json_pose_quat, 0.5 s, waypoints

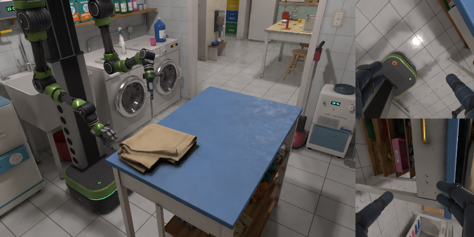R 493 -205 804, 90 0 -44, 44 0 90, 69, tips 0 -44 146, 12 43 147, -12 42 147. L 478 174 952, 0 0 -100, 70 -71 0, 102, tips 0 60 146, 12 -59 147, -12 -59 147. Base. Camera 1483 -950 1638, -50 70 -51, 82 57 -3
{"right": {"position": [0.493, -0.205, 0.804], "rotation": [0.373, 0.601, 0.600, 0.373], "gripper": 0.069, "thumb": [0.000, -0.044, 0.146], "index": [0.012, 0.043, 0.147], "middle": [-0.012, 0.042, 0.147]}, "left": {"position": [0.478, 0.174, 0.952], "rotation": [0.002, 0.925, 0.380, -0.001], "gripper": 0.102, "thumb": [0.000, 0.060, 0.146], "index": [0.012, -0.059, 0.147], "middle": [-0.012, -0.059, 0.147]}, "base": [0.000, 0.000, 0.000]}

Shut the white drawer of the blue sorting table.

{"right": {"position": [0.477, -0.213, 0.817], "rotation": [0.361, 0.609, 0.607, 0.361], "gripper": 0.085, "thumb": [0.000, -0.052, 0.146], "index": [0.012, 0.051, 0.147], "middle": [-0.012, 0.051, 0.147]}, "left": {"position": [0.467, 0.189, 0.958], "rotation": [0.002, 0.932, 0.362, -0.001], "gripper": 0.111, "thumb": [0.000, 0.065, 0.146], "index": [0.012, -0.063, 0.147], "middle": [-0.012, -0.064, 0.147]}}
